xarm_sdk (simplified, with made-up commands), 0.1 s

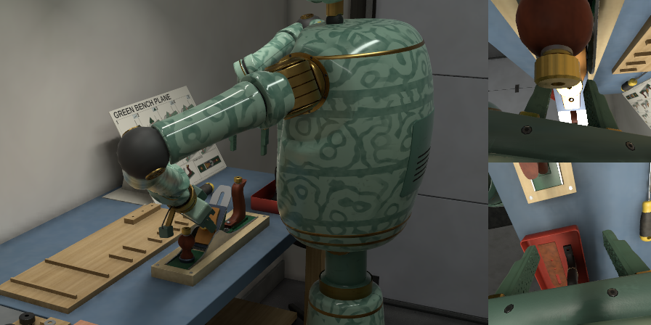R 374 -177 1073, 1 1 -100, 100 0 1, 80. L 346 115 968, -1 -72 -70, 95 -23 22, 38. Base. Camera -453 1501 1616, 43 -85 -30, -89 -45 0
right.set_servo_cartesian([374.0, -176.9, 1072.9, 179.4, -0.5, 90.3])
right.set_gripper_position(617)
left.set_servo_cartesian([345.8, 115.4, 968.2, 162.2, 43.0, 64.1])
left.set_gripper_position(290)
base.move(0.0, 0.0, 0.0)

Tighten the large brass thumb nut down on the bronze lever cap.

right.set_servo_cartesian([374.1, -177.5, 1073.2, 179.3, -0.5, 90.3])
left.set_servo_cartesian([346.2, 115.6, 968.3, 191.2, 45.3, 105.2])
